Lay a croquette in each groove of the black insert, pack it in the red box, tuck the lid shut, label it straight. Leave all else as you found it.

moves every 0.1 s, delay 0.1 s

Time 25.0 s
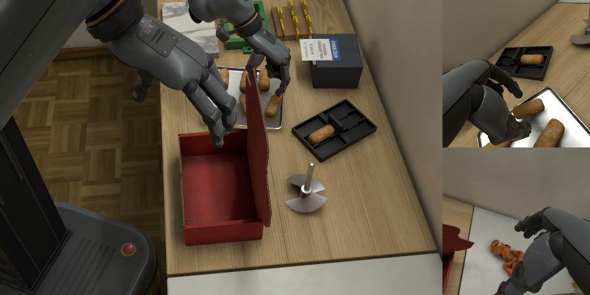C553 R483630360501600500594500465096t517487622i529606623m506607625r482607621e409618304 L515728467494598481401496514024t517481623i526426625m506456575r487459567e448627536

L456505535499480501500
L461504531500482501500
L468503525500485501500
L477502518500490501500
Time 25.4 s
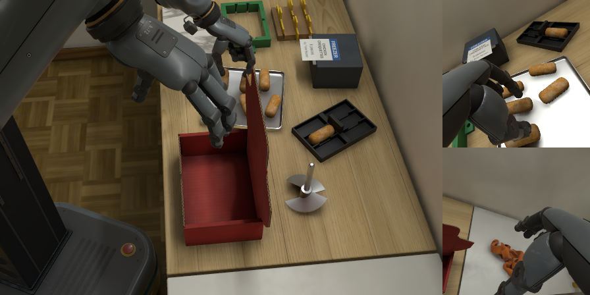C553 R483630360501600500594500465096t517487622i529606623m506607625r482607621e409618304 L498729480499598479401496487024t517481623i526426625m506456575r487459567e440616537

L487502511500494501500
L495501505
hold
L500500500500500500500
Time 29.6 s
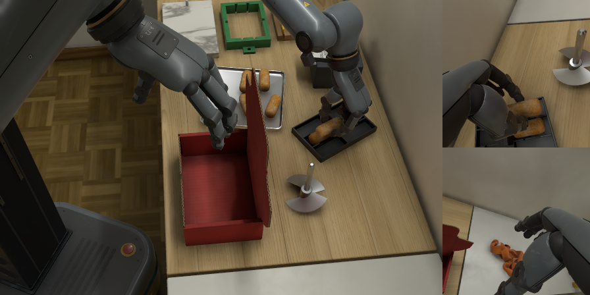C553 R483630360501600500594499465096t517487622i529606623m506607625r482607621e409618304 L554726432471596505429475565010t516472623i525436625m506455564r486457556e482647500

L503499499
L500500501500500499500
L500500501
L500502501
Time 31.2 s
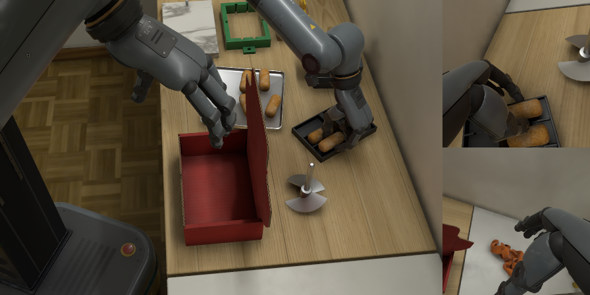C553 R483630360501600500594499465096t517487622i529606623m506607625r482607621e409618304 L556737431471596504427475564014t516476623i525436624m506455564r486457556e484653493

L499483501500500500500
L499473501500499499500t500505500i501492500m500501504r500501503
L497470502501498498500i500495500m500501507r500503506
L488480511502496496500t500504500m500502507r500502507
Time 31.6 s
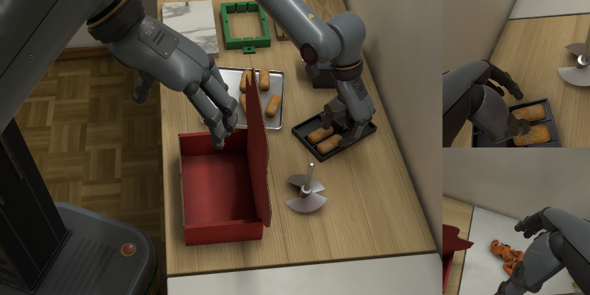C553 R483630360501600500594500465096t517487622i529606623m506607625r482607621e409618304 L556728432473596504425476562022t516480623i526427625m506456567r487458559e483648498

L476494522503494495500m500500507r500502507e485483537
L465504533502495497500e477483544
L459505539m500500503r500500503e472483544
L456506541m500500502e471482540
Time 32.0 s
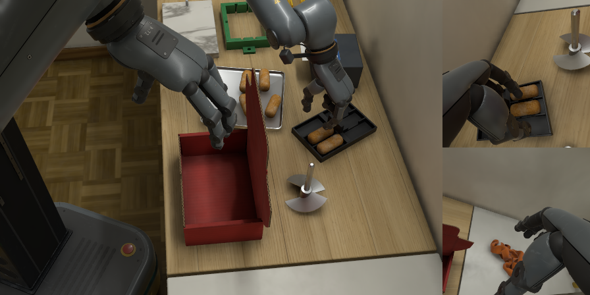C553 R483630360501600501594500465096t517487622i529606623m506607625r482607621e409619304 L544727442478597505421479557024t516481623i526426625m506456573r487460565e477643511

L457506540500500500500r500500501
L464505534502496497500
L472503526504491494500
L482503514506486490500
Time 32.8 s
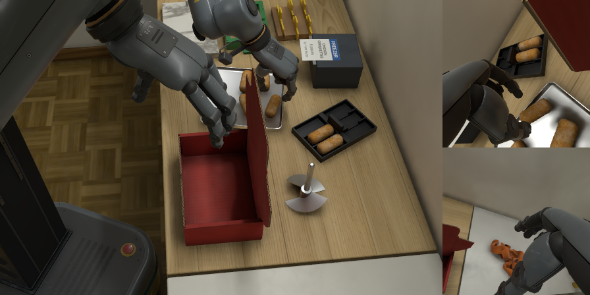C553 R483630360501600500594500465096t517487622i529606623m506607625r482607621e409619305 L524729461501599516403497524024t516481623i526426625m506456575r487460566e460639530

L499499499503490491500
L499500500502495495500
hold
hold
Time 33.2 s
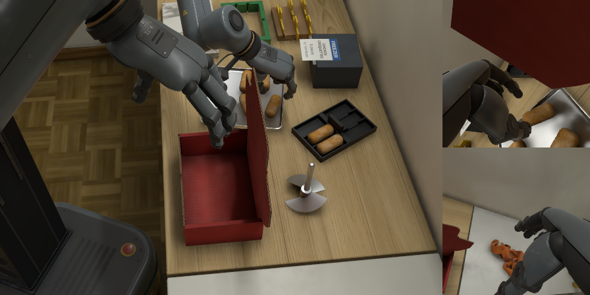C553 R483630360501600500594499465096t517487622i529606623m506607625r482607621e409619304 L524729460508598519401505515024t516481623i526426625m506456575r487460566e460643529

L500510499
L499519499t501497500i500503500
L499520500500501500500t500492500i499508500
L500517500t500488500i499512500
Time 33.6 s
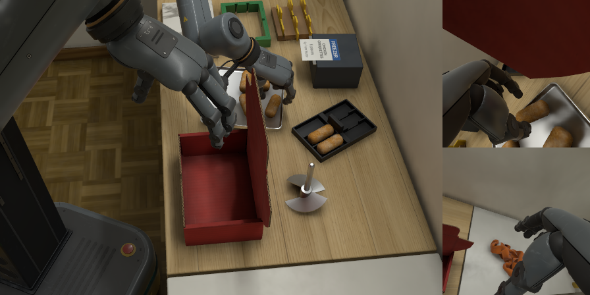C553 R483630360501600500594499465096t517487622i529606623m506607625r482607621e409619304 L524734460508598519401505516022t517480623i526427625m506456575r487460566e461645528

L500513500t500489500i499512500
L500508500t500499500i500502500
L500504500t501497499i500504498m500500498r500500499
Lt502492498i500508497m500500497r500500497
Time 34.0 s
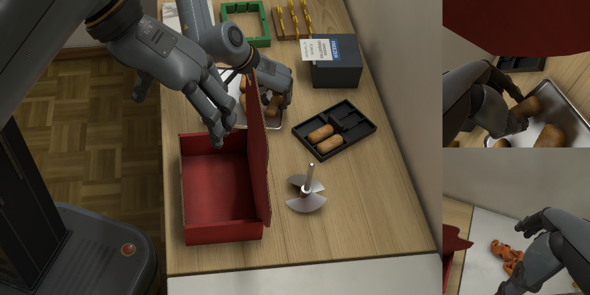C553 R483630360501600500594499465096t517487622i529606623m506607625r482607621e409619304 L524738460508598519401505516010t516473624i525435625m506456575r487460566e461649527

L500502500i499510497
Lt501490497m500500497r500500497
Lm500500497r500500497
Lt502490498m500500497
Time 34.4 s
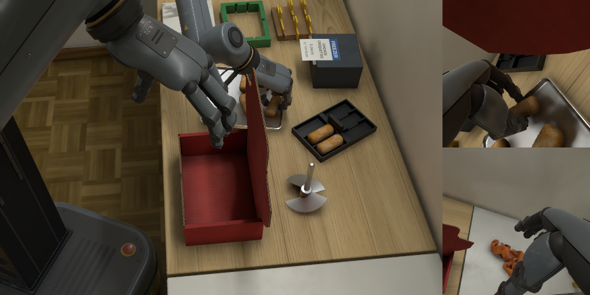C553 R483630360501600500594499465096t517487622i529606623m506607625r482607621e409619304 L524739460508598519401505516008t516471623i525437625m506456571r487460563e461649527

Lt502491498i499509497m500500497r500500497
hold
Lm500500497r500500497
hold
L500499501m500500497r500499498
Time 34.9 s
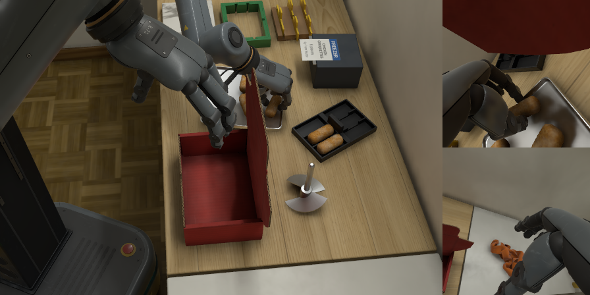C553 R483630360501600500594499465096t517487622i529606623m506607625r482607621e409619304 L524739460508598519401505516008t516471623i525437624m506456567r487460559e461649527

L500489501
L500478500
L501472498m500499498r500499499
L504473496500502500500
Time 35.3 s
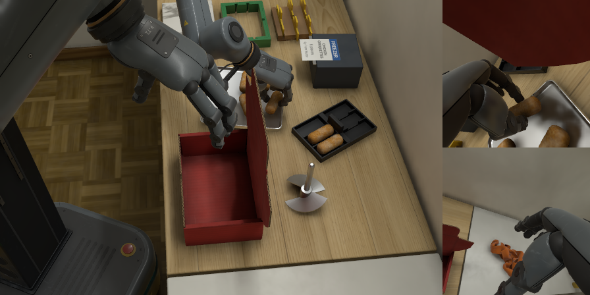C553 R483630360501600500594500465096t517487622i529606623m506607625r482607621e409619304 L524734460508598519401505516008t516471623i525437624m506456565r487459558e461646528

L509479494498512497500e497482504
L513488492495523493500
L517495491493530491500
L518500490493531492500
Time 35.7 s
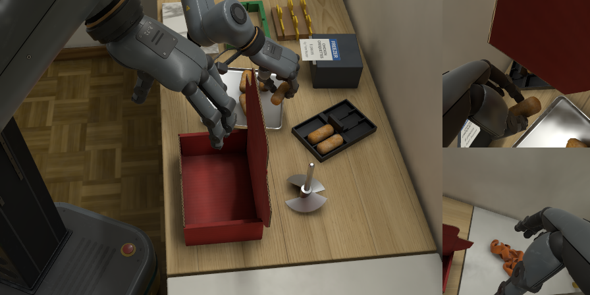C553 R483630360501600500594500465096t517487622i529606623m506607625r482607621e409619305 L528725457516598513406511533009t516471623i525437624m506455563r487458557e459639530

L525501485494525494500
L531501480496517496500
L529500480497510497500
L521500485498506498500
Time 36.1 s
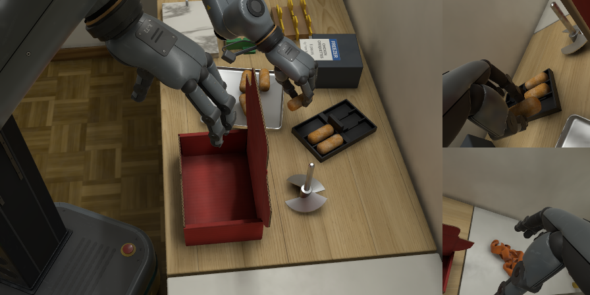C553 R483630360501600500594499465096t517487622i529606623m506607625r482607621e409619305 L541725449527596497427523564009t516471623i525437624m506455563r487458557e461644528

L510500493
hold
hold
L500500500t503491498r500499499
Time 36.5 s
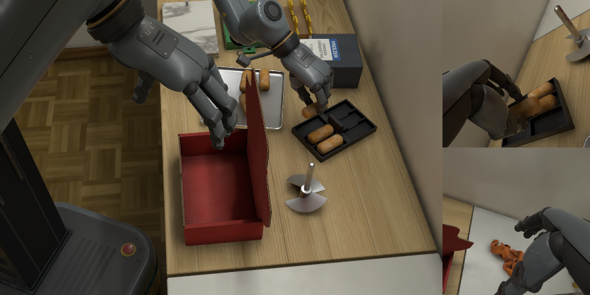C553 R483630360501600500594499465096t517487622i529606623m506607625r482607621e409619305 L545725446528596494430525567009t516471623i525437624m506455563r487458557e463646527

L501502499
L500511498499498501500
L499521497498496502500
L499524498498495503500
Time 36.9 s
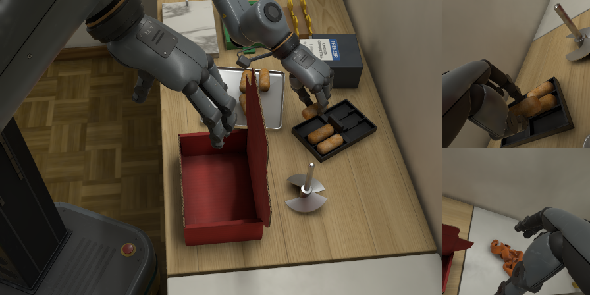C553 R483630360501600500594500465096t517487622i529606623m506607625r482607621e409619305 L545727446528596494429525566009t516472623i525437624m506455563r486457556e463647526

L500520500499496502500t502493498i499507498
L500514500499498501500t501498500i500502500
L500509500t500501500i500499500
L500504500t500501500i500499500
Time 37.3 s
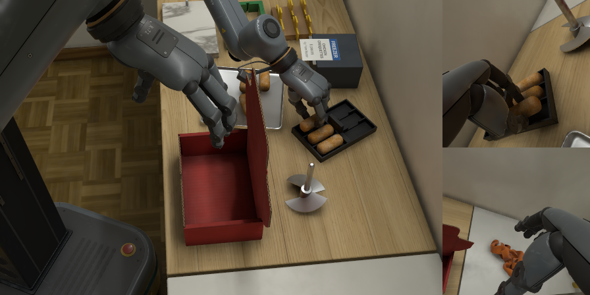C553 R483630360501600500594500465096t517487622i529606623m506607625r482607621e409619305 L545736445525597493425524561010t517472623i525436625m506455563r486457556e463655524

Lt500502500i500498500
Lt500503500
Lt500504500
Li500499499
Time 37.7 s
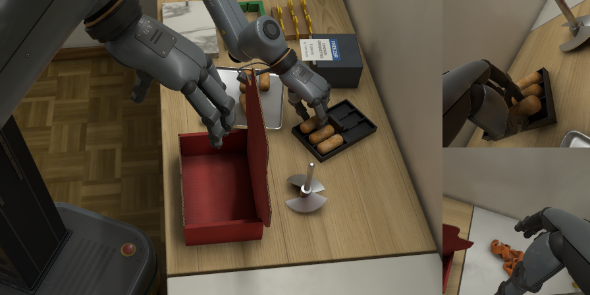C553 R483630360501600500594499465096t517487622i529606623m506607625r482607621e409619305 L545737445525597493425524561011t516472623i525434625m506455563r486457556e463655524

L500500502t500506501i500498500
L502492507i500498500e501487503
L503482511t500505501m500500501r500500501e500479506
L502475514t500501500i500499500m500501505r500501505
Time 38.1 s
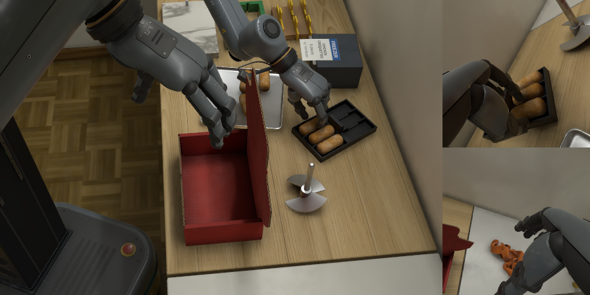C553 R483630360501600500594500465096t517487622i529606623m506607625r482607621e409619305 L545734447525597494425524561017t516477623i525432625m506455563r486457556e463651525

L498477515500499500500t500503500i500496500m500502507
L493483511500497501500t501504500i501494500m500502508r500501505
L483492509500494502500m500500506r500501505
L466500511499489503500m500499505r500501505
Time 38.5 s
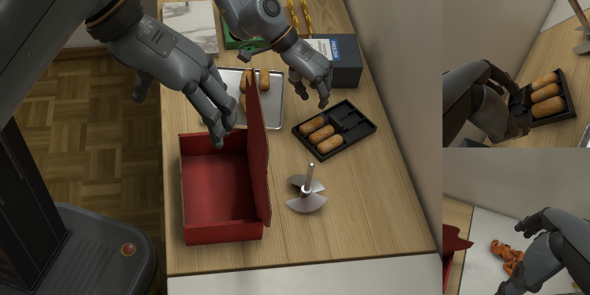C553 R483630360501600500594499465096t517487622i529606623m506607625r482607621e409619305 L543726453525597494422523559021t517480623i526428625m506457571r487458561e460643530

L454504511499484504500t500501500r500501504
L460503508498477505500
L471502506498471506500
L477504505498469507500r500500501
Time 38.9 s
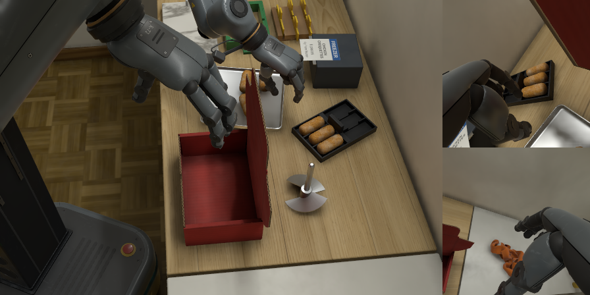C553 R483629360501600500594499465096t517487622i529606623m506607625r482607621e409619305 L527726457520598498408519533024t517482623i526426625m506456575r487459566e454641534

L478504504498469508500
L476503504498468508500e507510495
L476503505498469508500
L477503505498472507500
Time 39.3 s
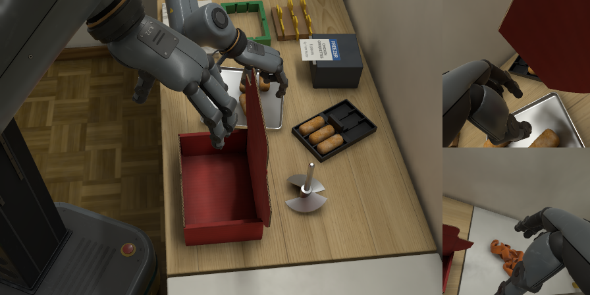C553 R483630360501600500594500465096t517487622i529606623m506607625r482607621e409619305 L518728459510599501401510492024t517482623i526426625m506456575r487459567e455644533

L480503504499476506500
L487502502499482504500
L493501501500488503500
hold
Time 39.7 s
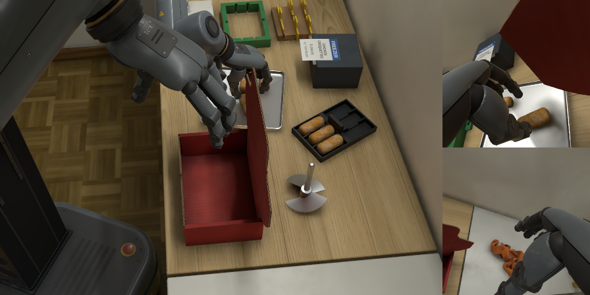C553 R483630360501600500594499465096t517487622i529606623m506607625r482607621e409619305 L509728461502600500410502457024t517482623i526426625m506456575r487459567e457649531

L499500500500499501500
hold
L500500500500500500500
L500503500
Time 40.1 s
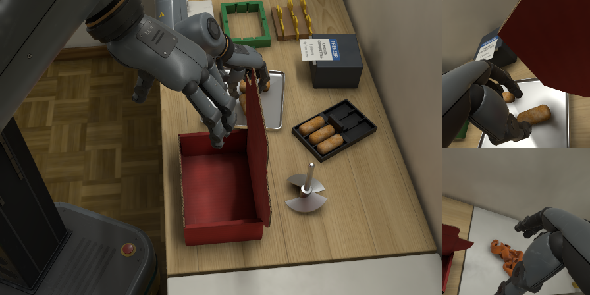C553 R483630360501600500594499465096t517487622i529606623m506607625r482607621e409619305 L508729461500600500412500453024t517482623i526426625m506456575r487459567e458650530

L501512501
L501519501500501500500t500496500i500503500
L501520501t500491500i499509500
L500517501t500488500i499511500
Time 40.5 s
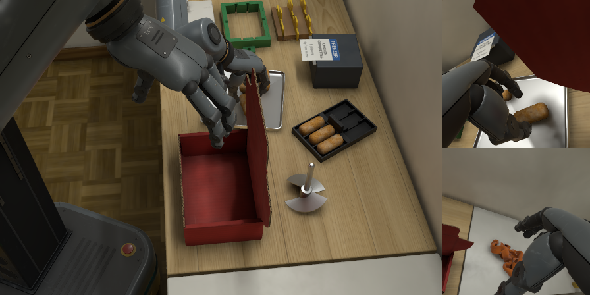C553 R483630360501600500594499465096t517487622i529606623m506607625r482607621e409619305 L509733461500600500412500453023t517481623i526426625m506456575r487459567e458652529

L499512500t500489500i499511500
L500507500t500499500i500502500
Lt501496499i500504499m500500499r500500498
Lt501492498i499508497m500500497r500500497
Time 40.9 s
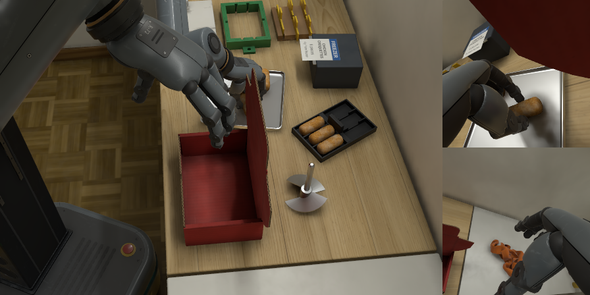C553 R483630360501600500594499465096t517487622i529606623m506607625r482607621e409619305 L509738461500600500411500454010t516473624i525435625m506456575r487459567e457656529

Lt501491498i499509497
Lt501490498i499510497m500500497r500500497
Lm500500497r500500497
Lm500500497
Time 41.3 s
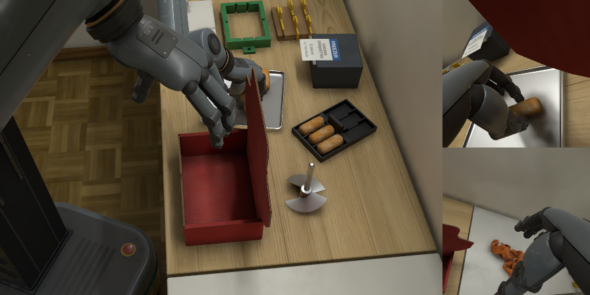C553 R483630360501600500594499465096t517487622i529606623m506607625r482607621e409619305 L509738461500600500411500454009t516471623i525437624m506456571r487459563e457656529

Lm500500497r500500497
hold
Lm500500497r500500497
hold
L500499500
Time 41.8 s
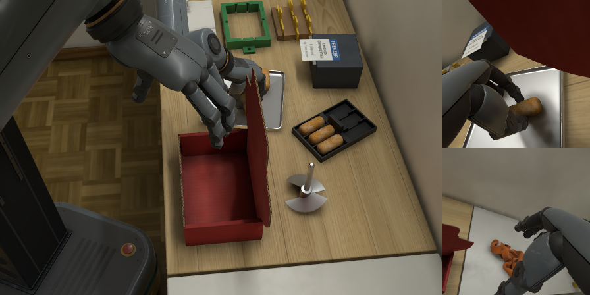C553 R483630360501600500594499465096t517487622i529606623m506607625r482607621e409619305 L509738461500600500411500454008t516471623i525437624m506456567r487459559e457656529

L499489500t502490497m500500497r500499498e502489502
L500479500
L502473500
L505473499500503500500t503491498m500499499r500499499
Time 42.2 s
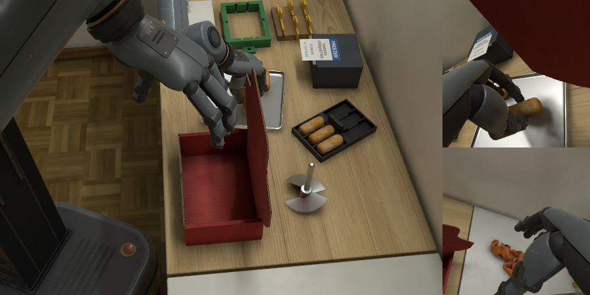C553 R483630360501600500594500465096t517487622i529606623m506607625r482607621e409619305 L509733461500600500411500454008t516471623i525437625m506456564r487458557e458652529

L510480497500511500500
L517489496500520500500
L525495495500527500500
L529498495500530500500
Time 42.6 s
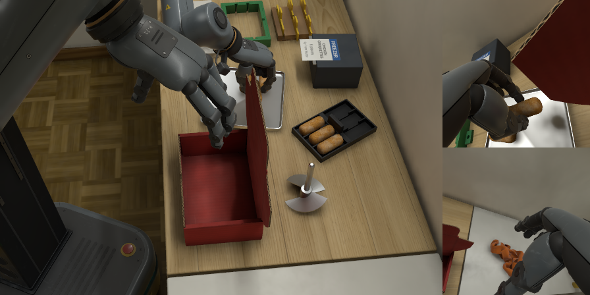C553 R483630360501600500594499465096t517487622i529606623m506607625r482607621e409619305 L515725460500600500404500474009t517471623i525437625m506455563r486458556e457645531

L529500494500531500500
L528500494500532500500
L528500494499532500500
L529501495499531500500e509494494
